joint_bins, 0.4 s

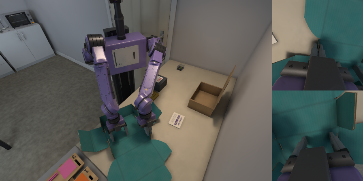R joints 132 -10 -3 97 32 -24 -16, 575 -208 18, 27 3 -96, 10 -99 0, 79. L joints 109 -18 33 49 -26 -63 72, 632 -47 45, 27 2 -96, 11 -99 1, 7. Torso joints 689. Base. Camera 976 -211 725, -70 22 -68, 35 94 -6

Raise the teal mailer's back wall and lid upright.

128 128 128 128 128 128 128 218 167 136 141 199 77 157 180 0 128 128 128 128
